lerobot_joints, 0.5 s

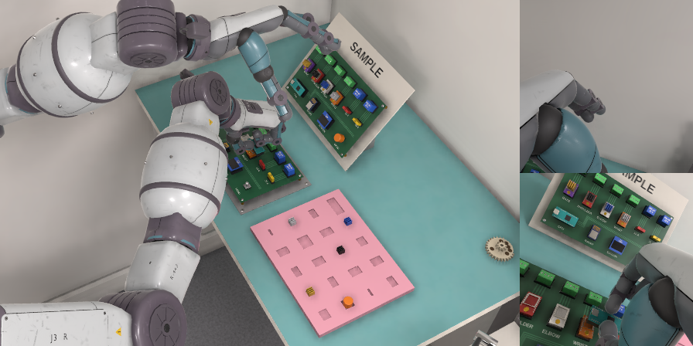R joints 45 14 -35 77 -1 -82 61, 825 -145 876, 4 2 -100, 85 -53 3, 2, tips 24 42 133, 27 74 135, 8 54 86. L joints 62 -1 -50 97 15 -70 83, 710 -326 1265, 21 -72 -66, -97 -10 -21, 119, tips 21 14 152, 30 -130 154, 6 -130 154. Torso joints 568. Base. Camera 35 -747 1988, 51 38 -77, 60 -80 0
{"right_j1.pos": 45.0, "right_j2.pos": 13.8, "right_j3.pos": -34.6, "right_j4.pos": 76.7, "right_j5.pos": -1.4, "right_j6.pos": -81.6, "right_j7.pos": 60.7, "right_grip.pos": 2, "right_thumb_x.pos": 24.4, "right_thumb_y.pos": 41.7, "right_thumb_z.pos": 132.7, "right_index_x.pos": 26.7, "right_index_y.pos": 74.2, "right_index_z.pos": 134.8, "right_middle_x.pos": 8.5, "right_middle_y.pos": 54.3, "right_middle_z.pos": 85.8, "left_j1.pos": 61.7, "left_j2.pos": -1.3, "left_j3.pos": -49.6, "left_j4.pos": 97.0, "left_j5.pos": 14.8, "left_j6.pos": -70.2, "left_j7.pos": 82.6, "left_grip.pos": 100, "left_thumb_x.pos": 21.4, "left_thumb_y.pos": 13.5, "left_thumb_z.pos": 151.9, "left_index_x.pos": 29.9, "left_index_y.pos": -129.6, "left_index_z.pos": 153.6, "left_middle_x.pos": 5.8, "left_middle_y.pos": -130.1, "left_middle_z.pos": 154.5, "t1.pos": 568.1, "forward.pos": 0.0, "left.pos": 0.0, "turn_left.pos": 0.0}

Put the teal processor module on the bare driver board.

{"right_j1.pos": 47.0, "right_j2.pos": 5.0, "right_j3.pos": -37.6, "right_j4.pos": 71.2, "right_j5.pos": -6.9, "right_j6.pos": -83.1, "right_j7.pos": 64.8, "right_grip.pos": 0, "right_thumb_x.pos": 24.8, "right_thumb_y.pos": 43.8, "right_thumb_z.pos": 131.9, "right_index_x.pos": 27.0, "right_index_y.pos": 72.0, "right_index_z.pos": 133.8, "right_middle_x.pos": 8.4, "right_middle_y.pos": 54.3, "right_middle_z.pos": 86.5, "left_j1.pos": 61.6, "left_j2.pos": -1.3, "left_j3.pos": -49.7, "left_j4.pos": 96.9, "left_j5.pos": 14.8, "left_j6.pos": -70.1, "left_j7.pos": 82.6, "left_grip.pos": 100, "left_thumb_x.pos": 21.3, "left_thumb_y.pos": 13.5, "left_thumb_z.pos": 151.9, "left_index_x.pos": 30.0, "left_index_y.pos": -129.5, "left_index_z.pos": 153.6, "left_middle_x.pos": 5.8, "left_middle_y.pos": -130.1, "left_middle_z.pos": 154.5, "t1.pos": 568.5, "forward.pos": 0.1, "left.pos": 0.0, "turn_left.pos": 0.0}
